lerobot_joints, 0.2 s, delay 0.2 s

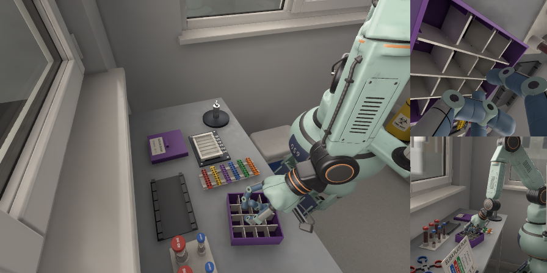R joints -37 27 138 64 -35 -14, 367 164 59, 55 -14 -82, 79 -24 57, 29, tips 0 28 102, 17 9 147, -17 10 147. Torso joints 269. Base. Camera 565 369 595, -23 -68 -69, -95 32 -1
{"j1.pos": -37.5, "j2.pos": 27.4, "j3.pos": 138.5, "j4.pos": 64.1, "j5.pos": -35.1, "j6.pos": -13.6, "grip.pos": 20, "thumb_x.pos": 0.0, "thumb_y.pos": 28.5, "thumb_z.pos": 102.4, "index_x.pos": 16.9, "index_y.pos": 9.2, "index_z.pos": 146.5, "middle_x.pos": -16.9, "middle_y.pos": 9.6, "middle_z.pos": 146.8, "t1.pos": 268.9, "forward.pos": 0.0, "left.pos": 0.0, "turn_left.pos": 0.0}

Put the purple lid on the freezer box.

{"j1.pos": -31.9, "j2.pos": 24.3, "j3.pos": 135.0, "j4.pos": 81.2, "j5.pos": -37.0, "j6.pos": -25.1, "grip.pos": 20, "thumb_x.pos": 0.0, "thumb_y.pos": 28.5, "thumb_z.pos": 102.6, "index_x.pos": 17.1, "index_y.pos": 9.2, "index_z.pos": 146.9, "middle_x.pos": -16.9, "middle_y.pos": 9.5, "middle_z.pos": 146.7, "t1.pos": 268.9, "forward.pos": 0.0, "left.pos": -0.1, "turn_left.pos": 0.0}
